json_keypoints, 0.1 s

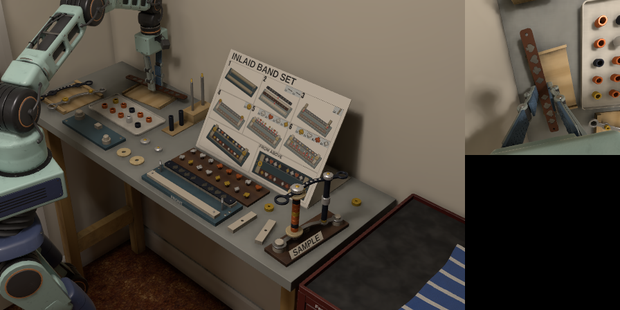R 592 384 41, 1 0 -100, -94 -35 -1, 25. Base. Camera -276 -1412 1093, 45 69 -56, 84 -55 0
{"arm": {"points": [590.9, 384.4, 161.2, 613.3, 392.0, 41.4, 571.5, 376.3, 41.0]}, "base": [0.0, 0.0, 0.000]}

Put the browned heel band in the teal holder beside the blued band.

{"arm": {"points": [585.4, 373.4, 194.9, 603.6, 378.6, 75.0, 569.3, 368.0, 74.7]}, "base": [0.0, -0.1, 0.000]}
